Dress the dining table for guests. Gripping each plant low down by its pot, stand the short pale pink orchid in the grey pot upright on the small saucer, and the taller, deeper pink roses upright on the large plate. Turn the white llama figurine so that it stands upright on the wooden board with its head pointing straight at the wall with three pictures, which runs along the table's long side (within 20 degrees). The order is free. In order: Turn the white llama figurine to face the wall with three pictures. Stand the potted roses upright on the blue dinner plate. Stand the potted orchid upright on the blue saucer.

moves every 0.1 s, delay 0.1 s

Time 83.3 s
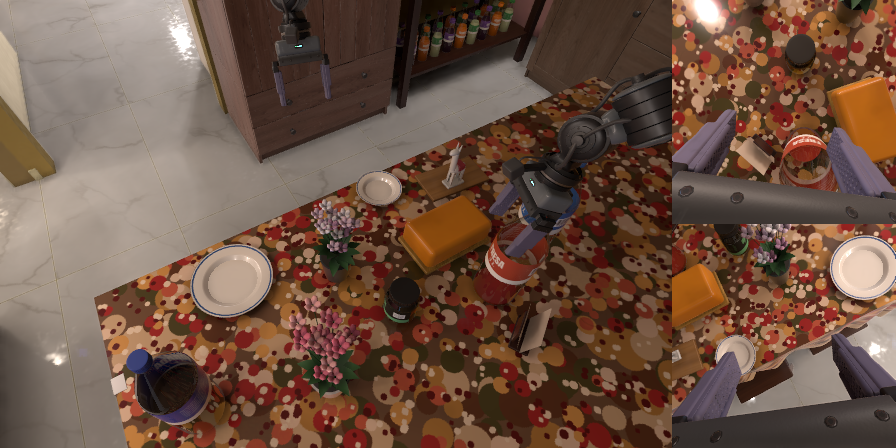C554 R481644441511589455402501478094e478581546 L575652353469594486500515599094e665579389

hold
R497497503498501500500 L495497501500501501500
R491491507495503499500 L486493503500503501500
R483485514492505498500 L474488506500506502500
R476478519489507498500 L464483507500508503500
R473474523486508498500 L458480509501510504500
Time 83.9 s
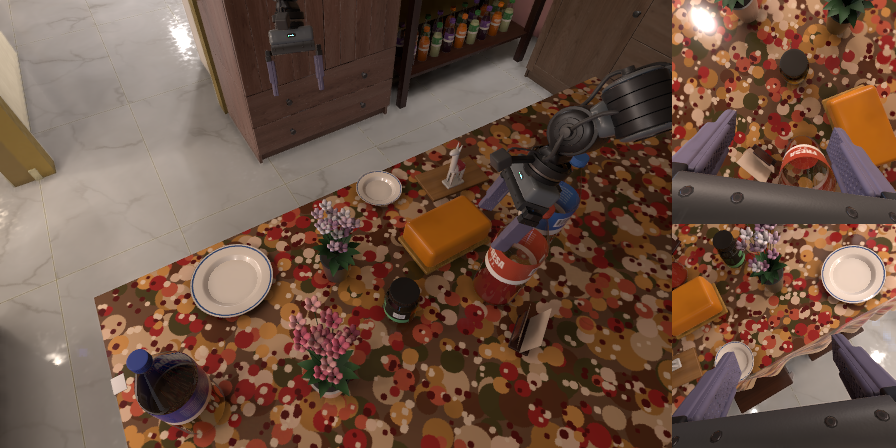C554 R475639446510584446401501484094e478581554 L566648355465593488506515599094e662579385

R470472524485509498500 L455478510501511505500
R469471525484509499500 L454478510501511505500e469502480
R469470525484509499500 L453478510501511504500e466503481
R469470525484509500500 L453477511501511505500e464495479
R468470525484510501500 L453476510501511505500e465491479
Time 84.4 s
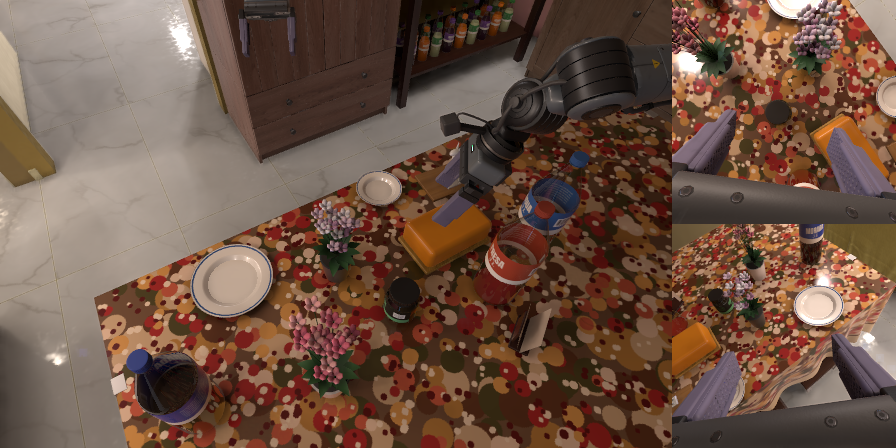C554 R459623460500564423400501501094e484576581 L541636361456590498526515596094e646578373

R470472525485509501500 L456478510501510504500e465493482
R472474523487508501500 L459480509502510504500e466494486
R478480518489506501500 L468484507502508503500e473492489
R485486512492505501500 L478488504501505502500e482496494
R492492507496503500500 L488493502500503502500
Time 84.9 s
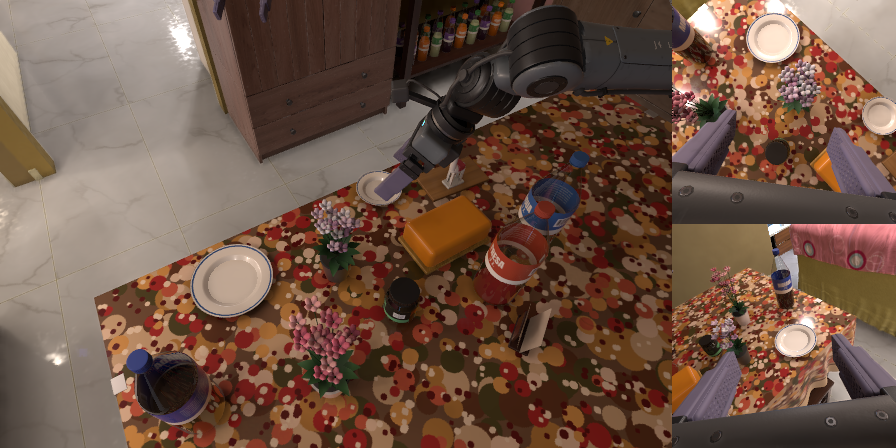C554 R444609472486544411401501516094e491570598 L520626366451587508541515590094e627574364

R497498502498501500500 L495498502500501501500
hold
R501501500
hold
R500500500 B500499502
B501497506
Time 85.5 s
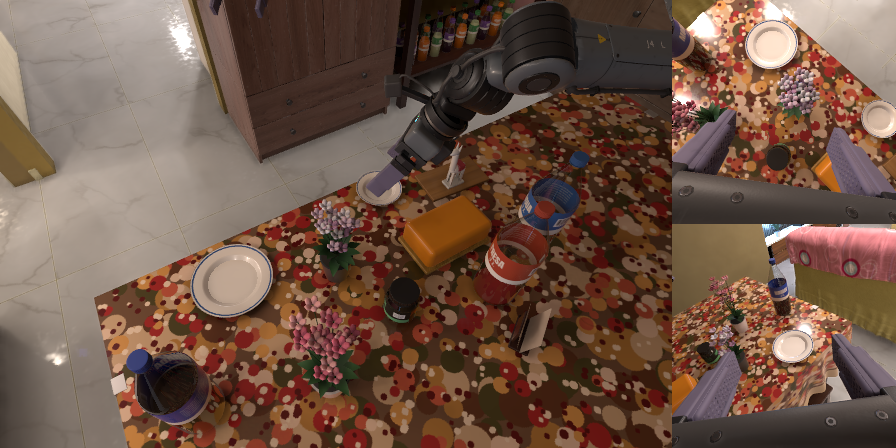C554 R443608473485541410402501517094e493569600 L518625366450586509542515589094e625574364

B502494513
B502491519
B503488525
B504485532
B505482538
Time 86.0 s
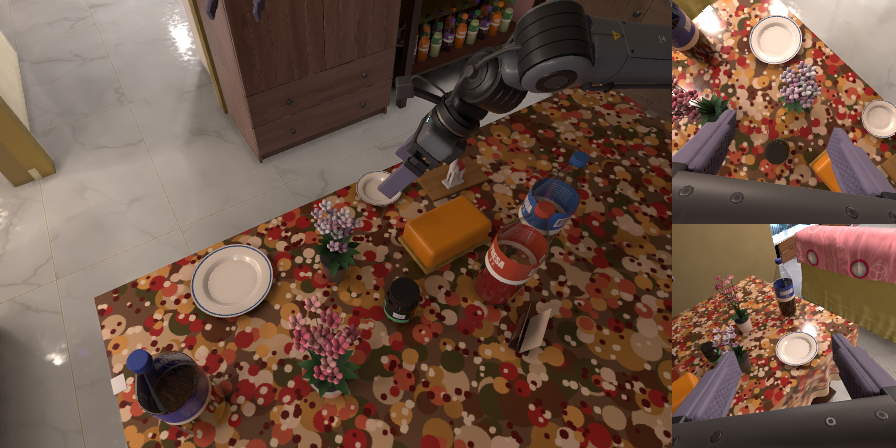C554 R442608468490541409401501512094e484569597 L523625365450586506537515592094e630574369

B505480543
L500500500 B506477548
B507475553
B508473558
B509471563
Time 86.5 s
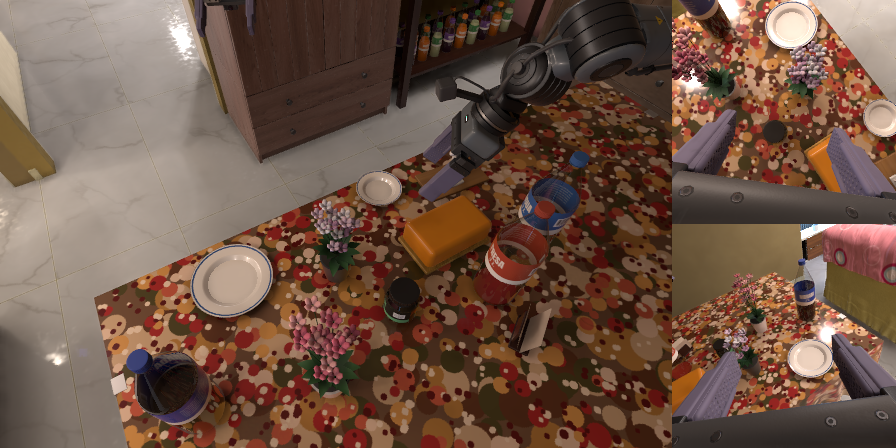C554 R440608453504541409400501496094e460569585 L536625364449586498522515596094e643574386

B509469566
B510467570
B511465573
B511464576
B511464578
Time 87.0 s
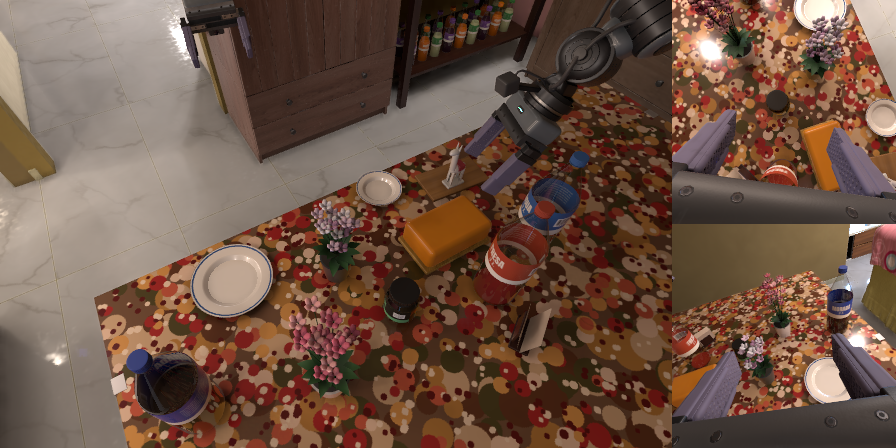C554 R444608425529541414405501468094e427569560 L561625367452586484494515599094e656574416

B512463580
B512462582
B512462582
B512462582
B512461582
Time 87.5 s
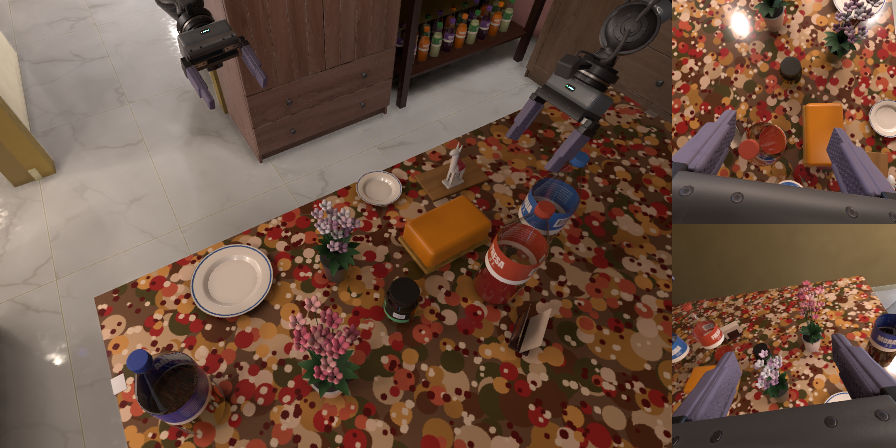C554 R457608397555541427420501441094e399569520 L586625378459586470464515592094e661574454

B512461582
B512463581
B512464579
B511464577
B510465574
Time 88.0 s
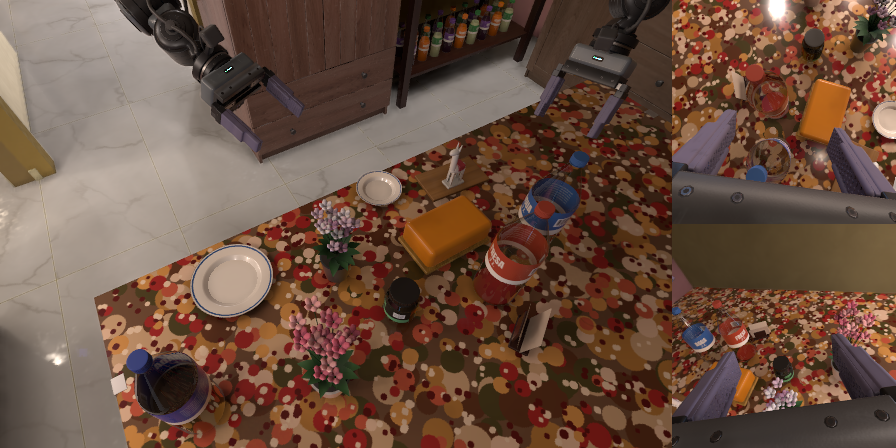C554 R478608374575541448442501418094e384569473 L607625396470586459437515576094e654574492

B510467571
B510469568
B509470564
B508472560
B507474555
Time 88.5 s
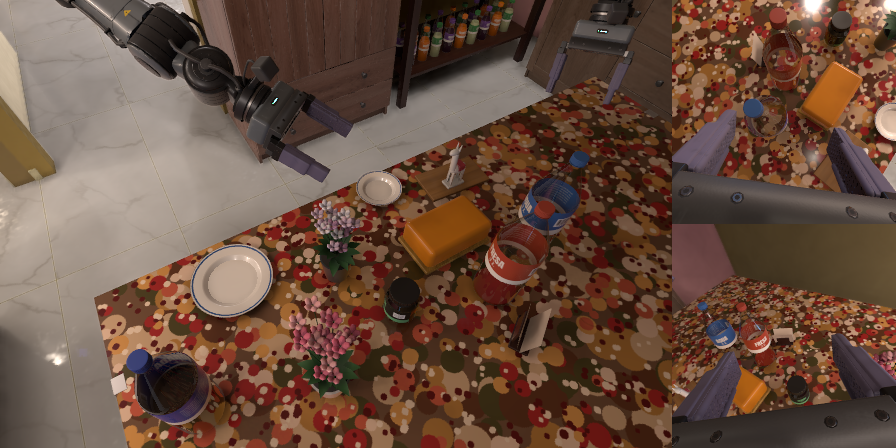C554 R501608361586541470467501406094e384569431 L619625417483586452419515556094e639574522

B507476551
B506479545
B505481540
B504484534
B503487528
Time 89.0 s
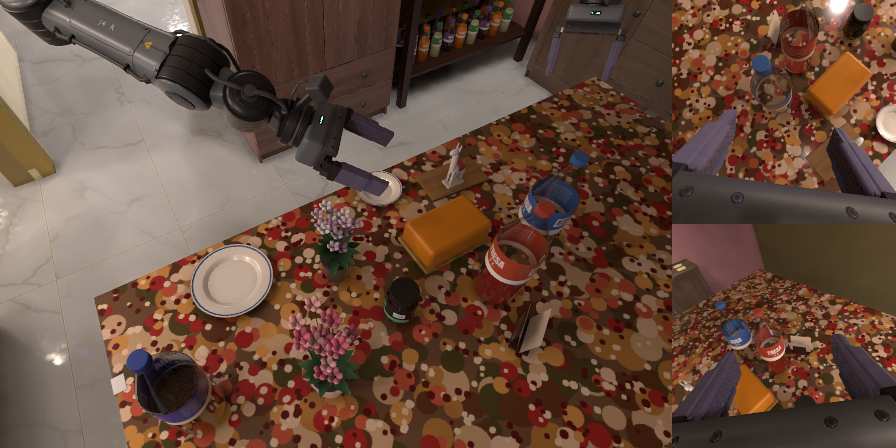C554 R517608355590541485483501401094e391569402 L623625431491586450410515541094e623574540

B503490522
B502493516
B501495509
hold
hold
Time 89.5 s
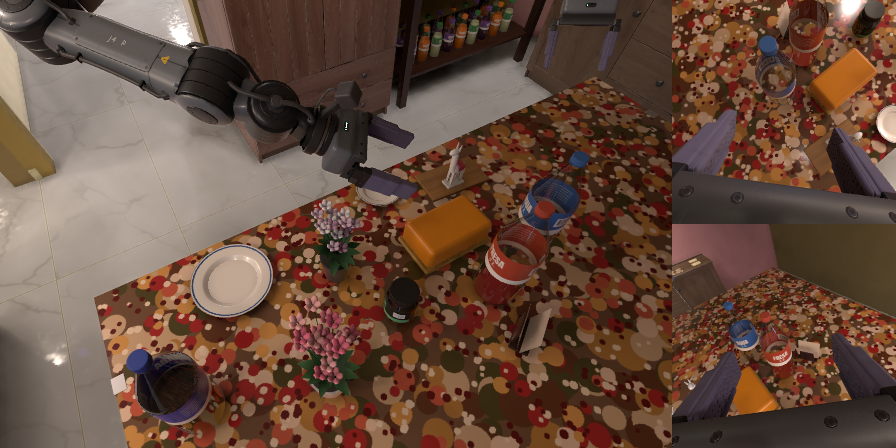C554 R526608354591541494493501400094e395569391 L625625440496586449407515533094e616574546

hold
hold
hold
R500502500 L500502500
R500506500e500506500 L500506500e500506500
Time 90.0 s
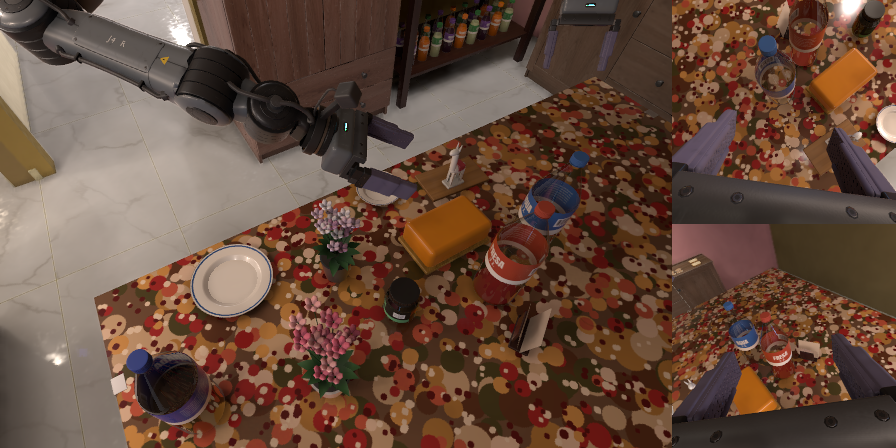C554 R526608354591541494493501400094e395569391 L625625439496586449407515533094e616574546

R500512500e500513500 L500512500e500513500
R500518500e500518500 L500518500e500518500
R500522500e500520500 L500522500e500520501
R500525500e500523500 L500525500e499522501
R500524500e500523501 L500524500e499522500
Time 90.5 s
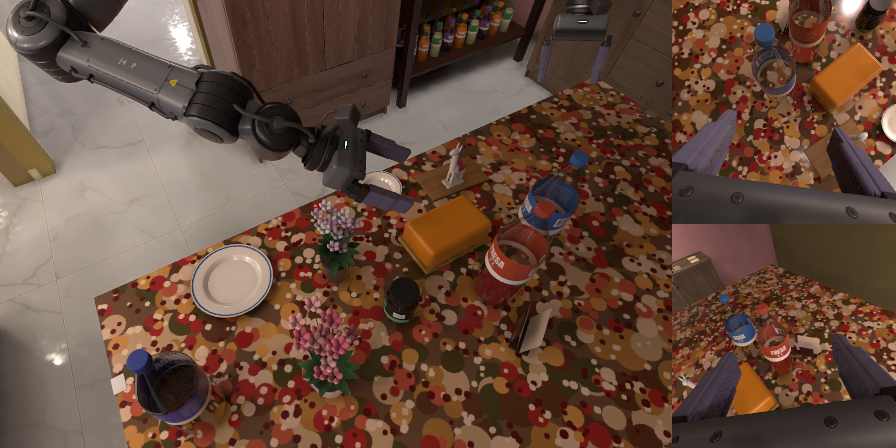C554 R526618354591541494493501400094e395577391 L625634439496586449407515533094e616582546

R500520501e500520500 L500520500e500520500
R500520500e500520500 L500520500e500520501
R500519500e500520500 L500519500e500520500
R500519500e500520500 L500519500e500520500
R500519500e500519500 L500520500e500520500
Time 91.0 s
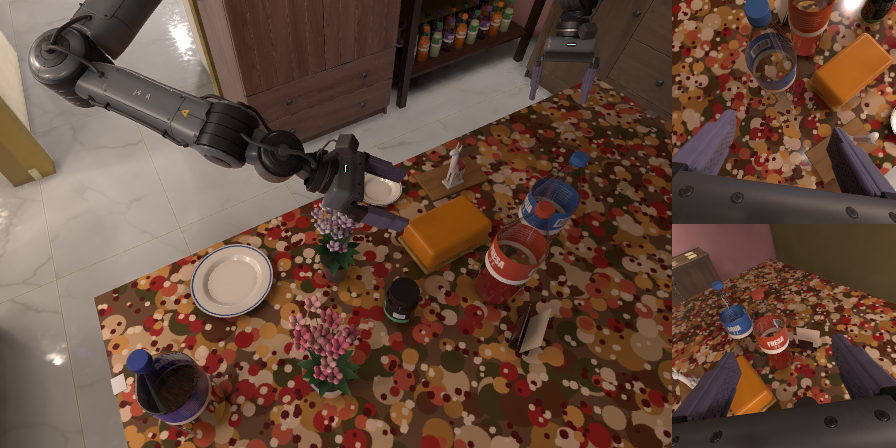C554 R526630354591541494493501400094e395589391 L625646439496586449407515533094e616593546

R500520500e500519500 L500520500e500520500
R500520500e500520500 L500520500e500519500
R500519500e500520500 L500519500e500519500
R500519500e500519500 L500519501e500519500
R500518500e500519500 L500518500e500519500
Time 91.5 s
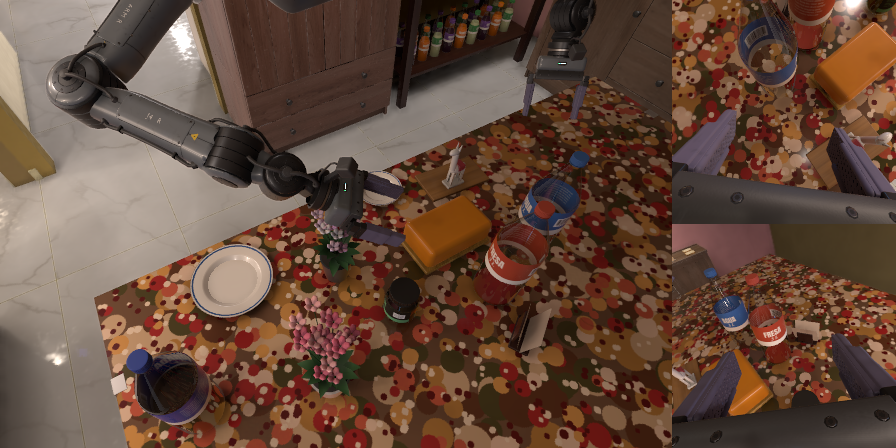C554 R526640354591541494493501400094e395600391 L625656439496586449407515533094e616604546

R500518500e500519500 L500518500e500519500
R501518500e500518499 L500518500e500519500
R500515500e500517499 L500515500e501518500
R500509500e499513499 L500509500e501513499
hold
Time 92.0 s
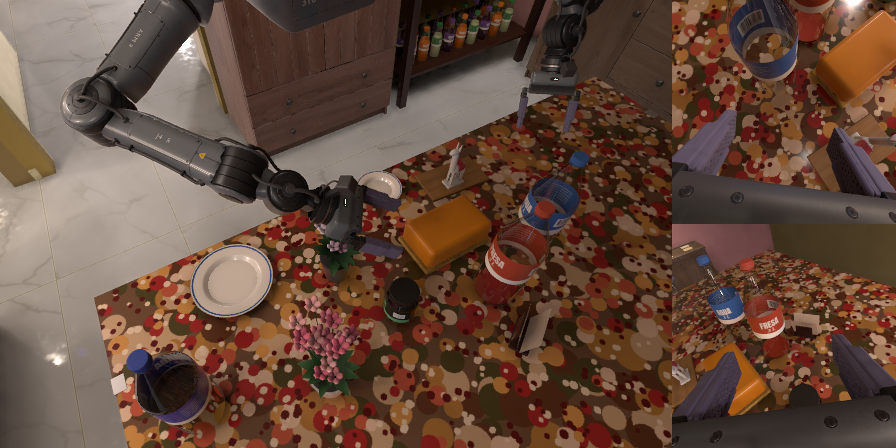C554 R526650354591541494493501400094e395610391 L625667439496586449407515533094e616615546

hold
hold
hold
hold
R495500498500502497500 L499503499500503501500
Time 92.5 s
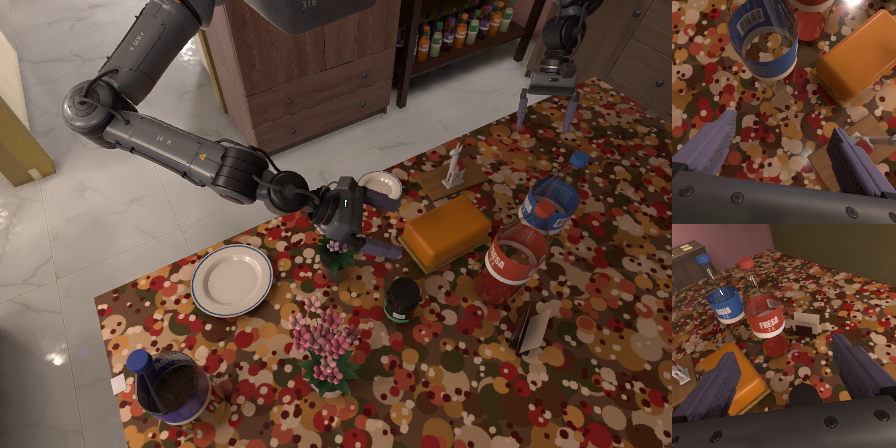C554 R526650354591541494493501400094e395611391 L625667439496586449407515533094e616616546

R489499496499504494500 L497506499500507501500
R483497495499507491500 L495509500501511502500e503498495
R479495494498509488500 L495512500501515503500e505495492
R476494492497510486500 L496512499501517503500e505495488
R474493491497511485500 L494513500501518503500e506494485
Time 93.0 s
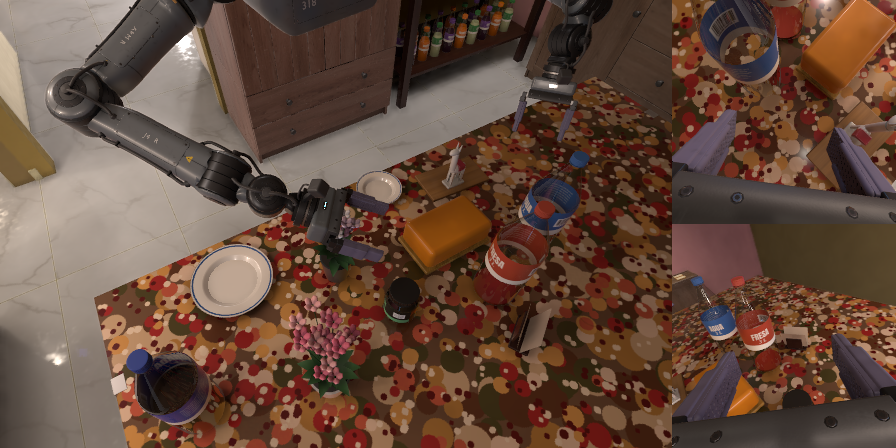C554 R519649352594529484483501402094e387609396 L623671439485586452413512548094e617616543

R473494491496511485500 L493514501502518503500e507491484
R473495492495511485500 L492516504502517503472e508490484
R473494491494511485500 L488517508502517503500e506490488
R473494491494511486500 L483520515502518503500e505491492
R472494492494511486500 L476523524502516502500e504489503
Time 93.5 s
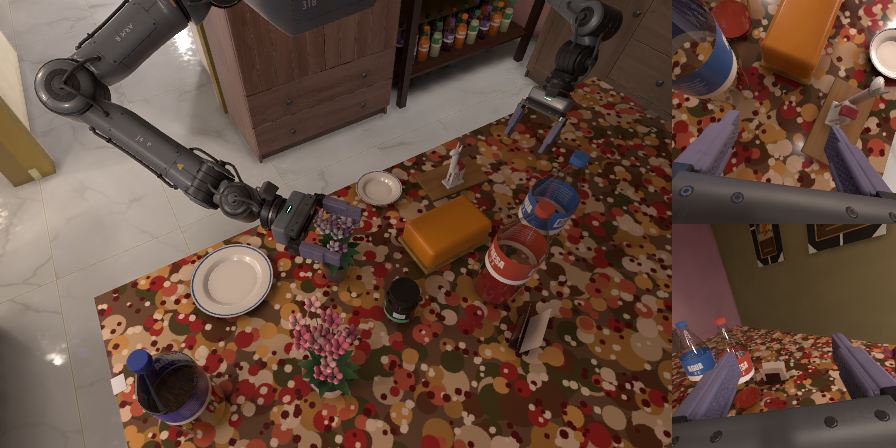C554 R502645347592497461461500408094e380608403 L617680442463586465437504577081e621611536

R472494492493511486500 L470524531503514501500e501492512
R471495492492511487500 L469521533502511501500e499495516
R472494492492511487500 L473518529501507501500
R474494493492510488500 L480513523501504501500
R476496494493509489500 L487508515
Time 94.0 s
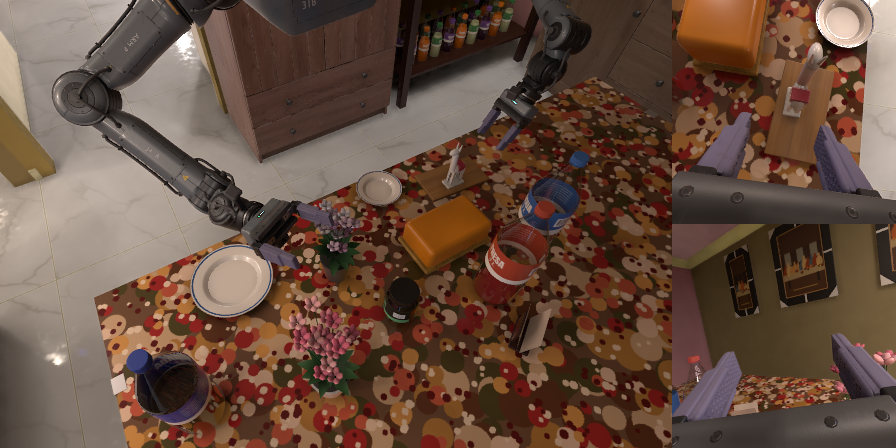C554 R488642343580472447445500417094e379617409 L604691456456586476454501589066e621607542

R482496495494507492500 L494503506
R489498498496505495500
R494499499
L500500500
hold
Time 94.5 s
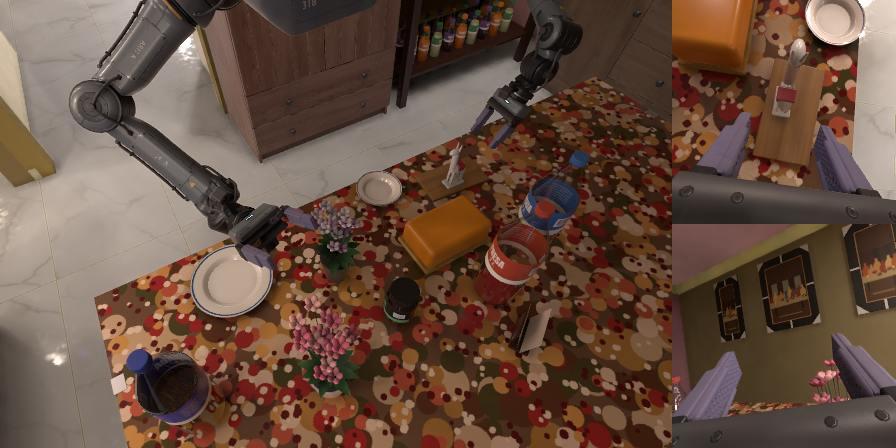C554 R479640341569457442436500424094e381624414 L600693461455586477455500589066e620607545

hold
L497507498
L493514496
L488521494
L487526493
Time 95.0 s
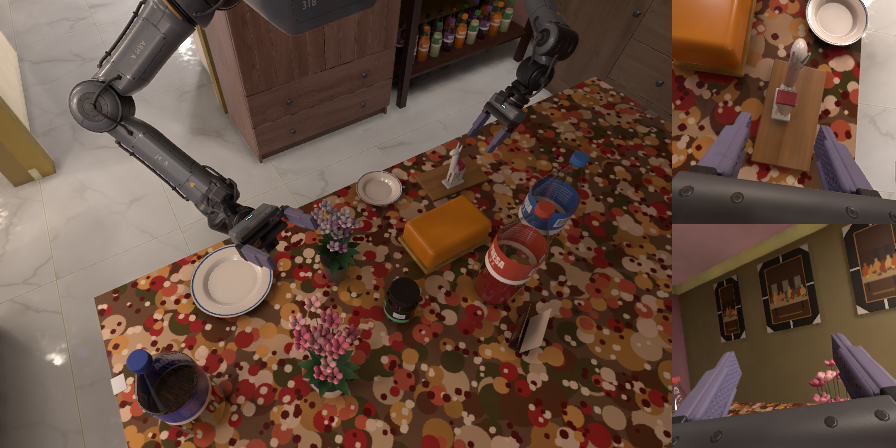C554 R479640341569457442436500424094e381624414 L598696460455586477455500589066e620609543

L485528493
L486527493
L487524493
L489521494
L491517495
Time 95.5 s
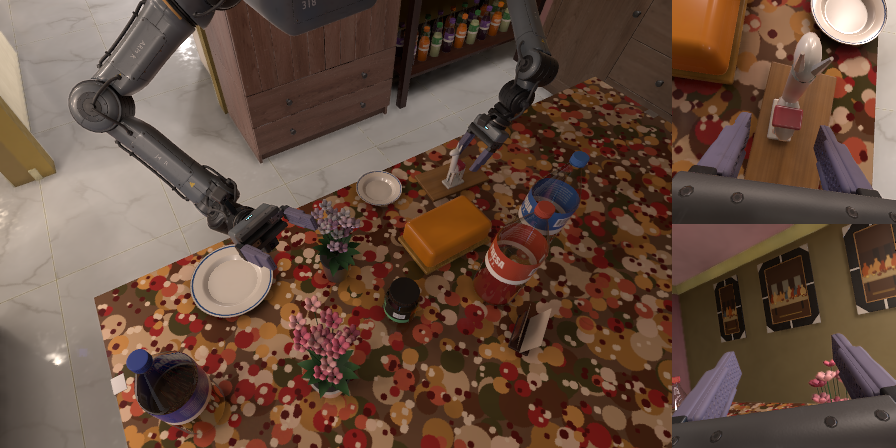C554 R479640341569457442436500424094e381624414 L590711455454586477455500589066e617618538

L493514497
L494512497
L495509497
L497505498
hold
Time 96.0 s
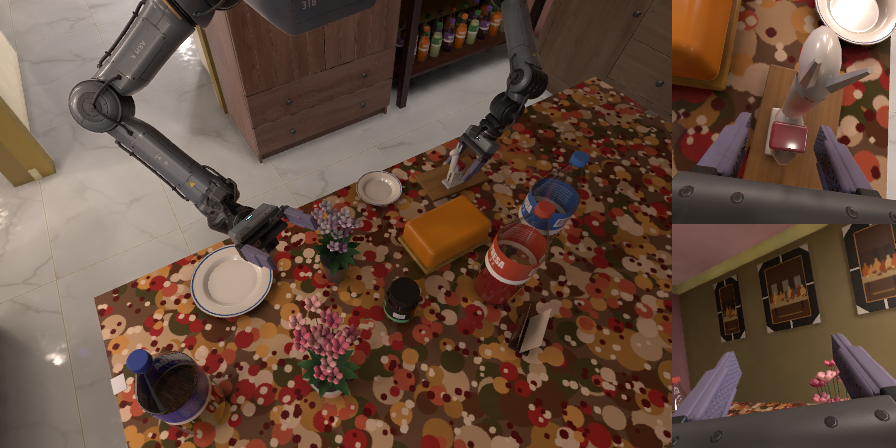C554 R479640341569457442436500423094e381624414 L586718454455586477455500589066e615622534

hold
L500500501500500500460
L500500500500500500460
L500500500500500500460
hold
hold
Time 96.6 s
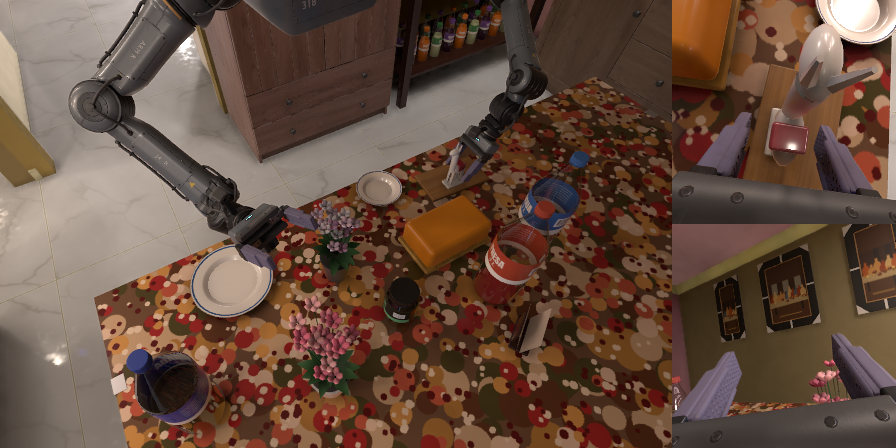C554 R479640341569457442436500423094e381624414 L586718454455586477455500589065e615623534

L500500500500500500463
hold
hold
hold
hold
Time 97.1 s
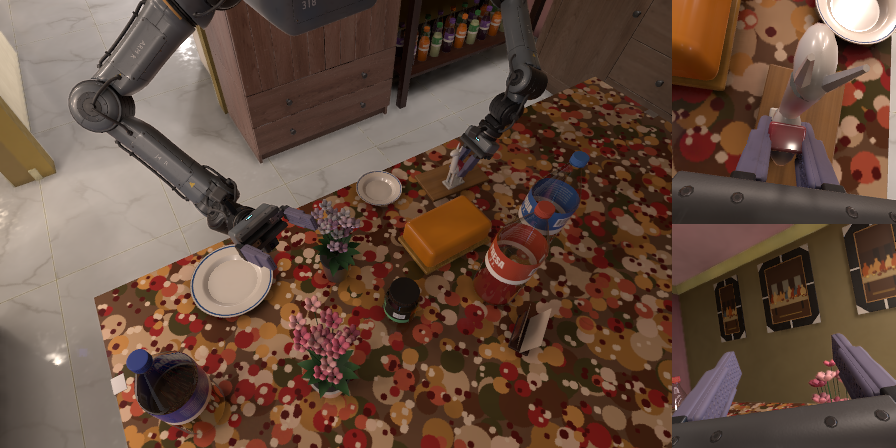C554 R479640341569457442436500423094e381624414 L586718454455586477455500589027e615623534

hold
L500500500500500500490
hold
hold
L500493500500499500500
L500487500500497500500
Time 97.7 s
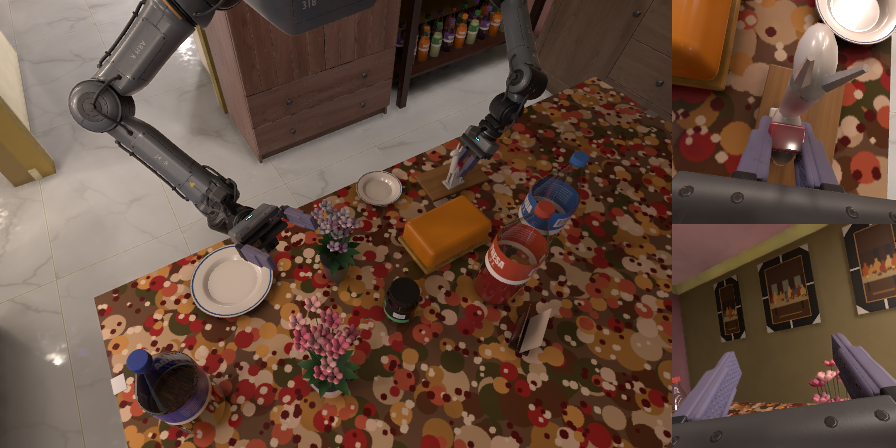C554 R479640341569457442436500423094e381624414 L586718454455586477455500589026e615623534

L501490500500492500500
L500497499500487500500
L498500500500483500500
L499500499499482500500
L500500500499482500500
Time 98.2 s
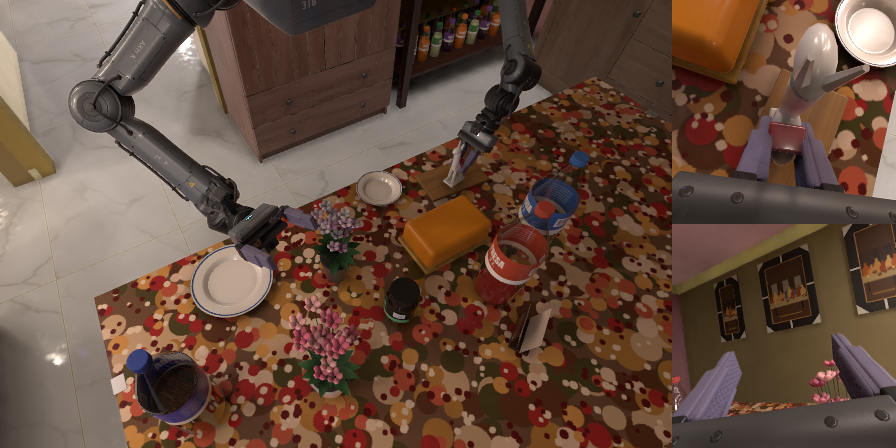C554 R479640341569457442436500423094e381624414 L586715454460586469439500579026e615621541

L500499500500482500500
L500499500500481500500
L499500500500481500500
L499501501500482500500
L500500500499482500500
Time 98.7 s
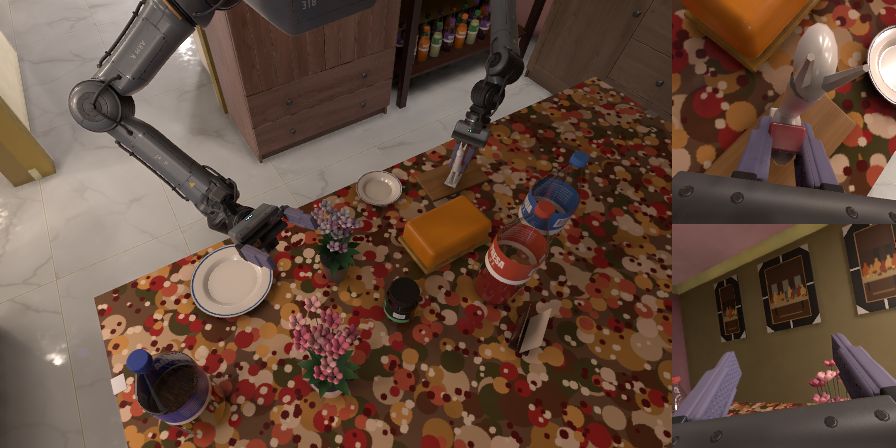C554 R479640341569457442436500423094e381624414 L586715454474586457415500552026e613620549

L500500500499481500500
L500500501500481500500
L500500501500482500500
L501500501500482500500
L500500501500482500500
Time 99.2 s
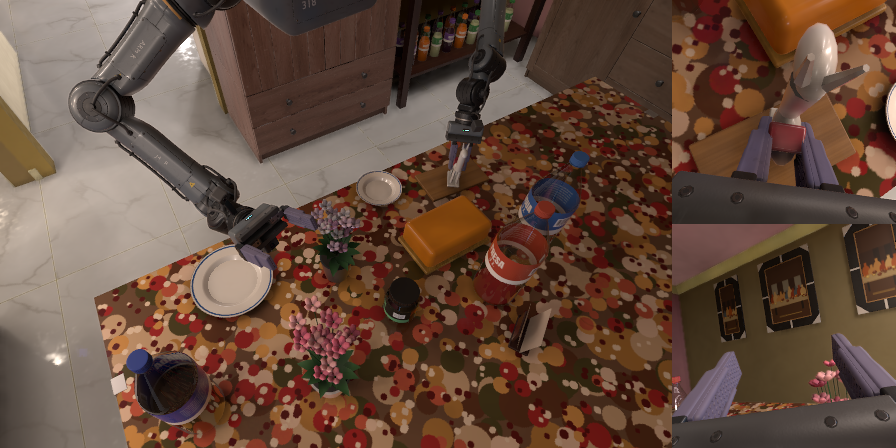C554 R479640341569457442436500423094e381624414 L586716454492586450401500515026e611621554

L500500501500482500500
L500500501499481500500
L500500502499481500500
L500500503500482500500
L500500502500482500500
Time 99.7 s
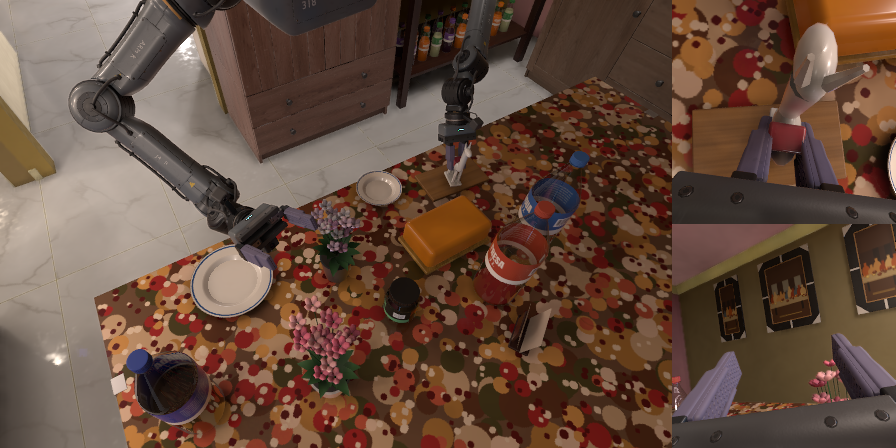C554 R479640341569457442436500423094e381624414 L586716455510586450402500479026e608624557

L500500502500483500500
L500500502500485500500
L500500501500489500500
L500499500500493500500
hold
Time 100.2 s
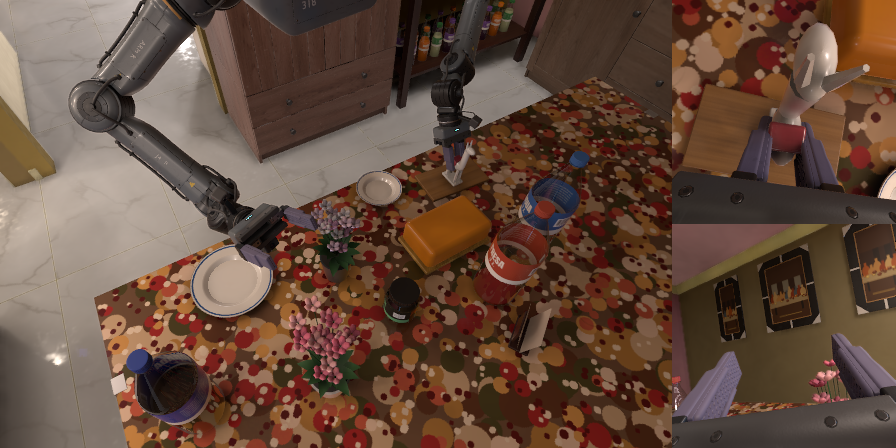C554 R479640341569457442436500423094e381624414 L586716456523586455411500455026e604629557

L500500501500499500500
hold
hold
L500502499
L500505499
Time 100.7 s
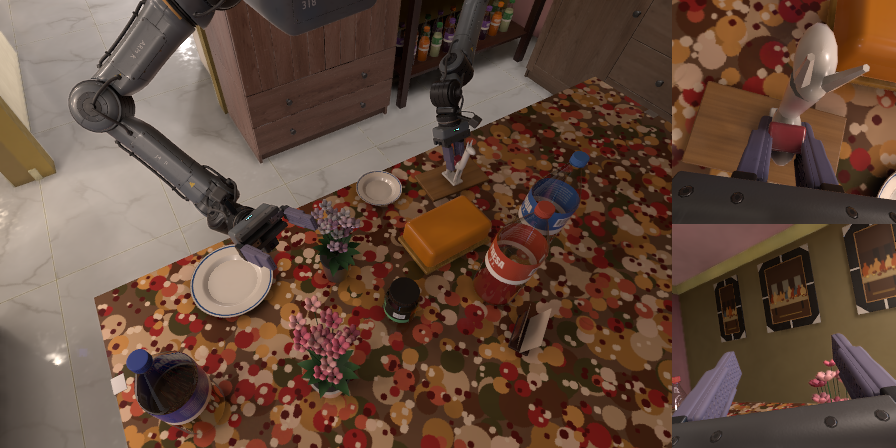C554 R479640341569457442436500423094e381624414 L586716456524586456412500452026e604630557

L500505499
L500505500500500499540
L500503500
hold
hold
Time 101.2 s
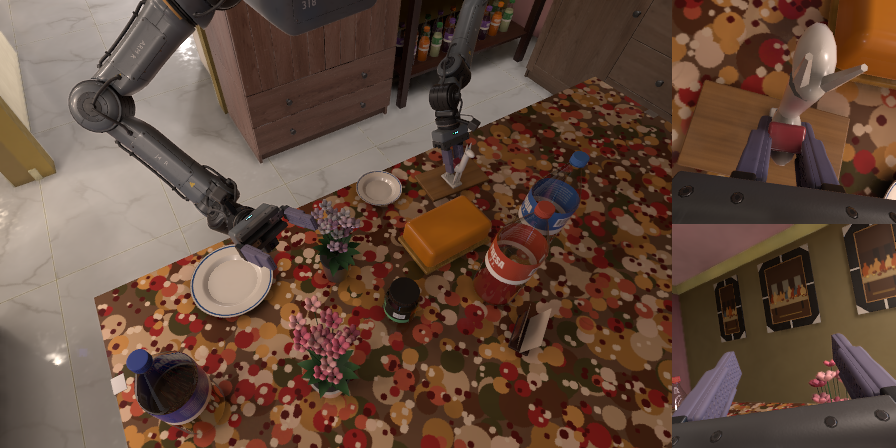C554 R479640341569457442436500423094e381624414 L586718456525586456412500452034e603631556

hold
hold
hold
hold
R499510498502501502500 L498493504
R498523497505502505500 L496485508
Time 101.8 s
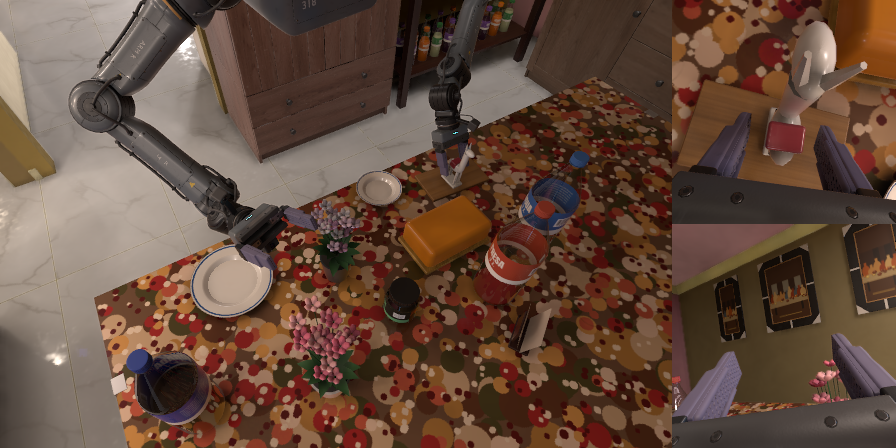C554 R479640341569457442436500423094e381624414 L586718456525586456412500452066e603631556

R497537496507503508500 L494478512
R495548495509504511500 L492473514
R494554494511504512500 L489468516
R494556495512505512500 L485468515
R493557495513505513500 L479483505
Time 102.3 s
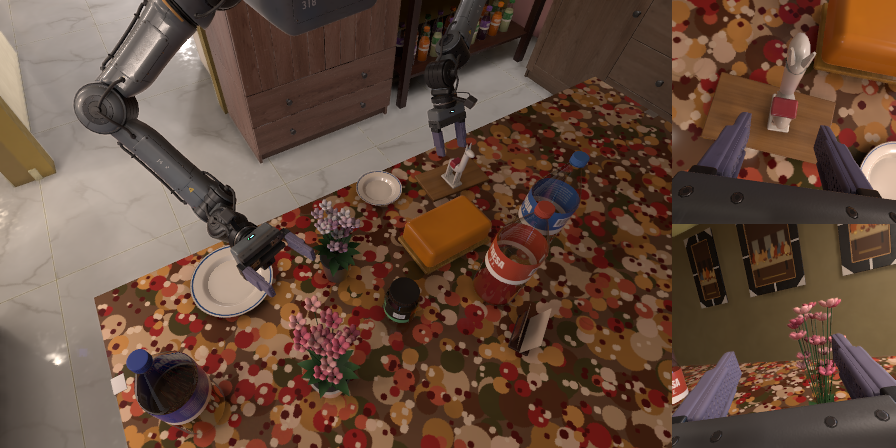C554 R477665338571481432431500428094e382626416 L581703464525586456412500452066e606622561

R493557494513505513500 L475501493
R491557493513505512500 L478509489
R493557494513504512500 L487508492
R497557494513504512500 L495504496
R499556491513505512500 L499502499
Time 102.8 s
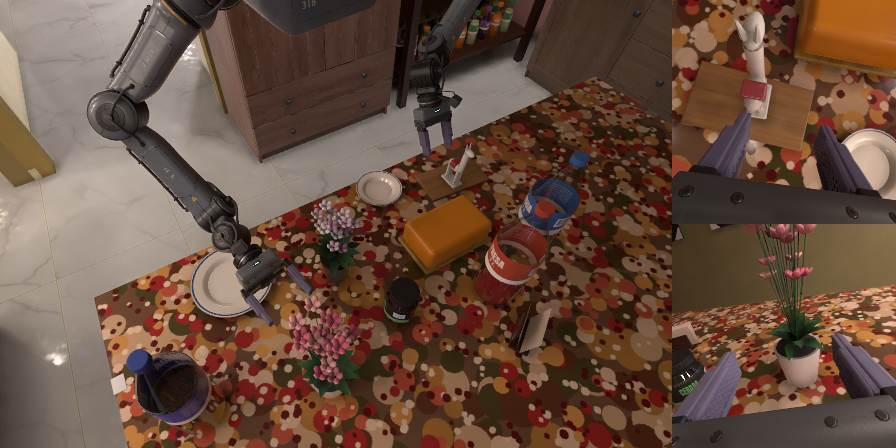C554 R473697335565515425425500434094e385631417 L571704461525586456412500452066e603629559

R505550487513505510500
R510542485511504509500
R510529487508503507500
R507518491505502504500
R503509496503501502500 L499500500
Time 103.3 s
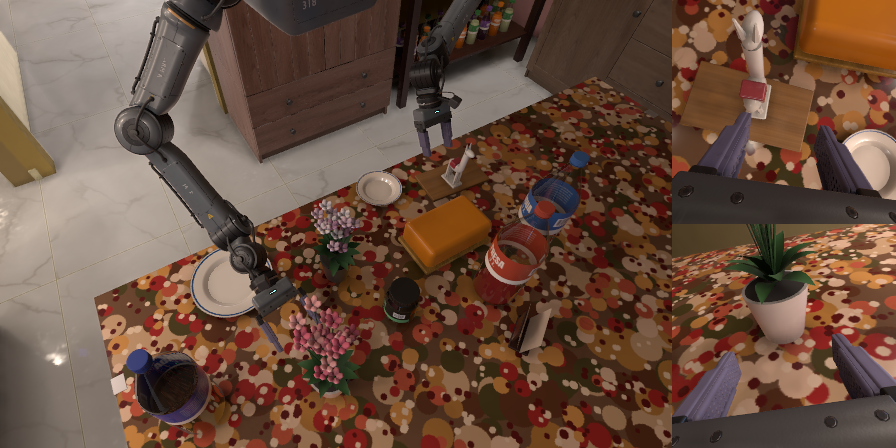C554 R477720328555539426420500440094e396640415 L571704461525586456412500452066e603629559

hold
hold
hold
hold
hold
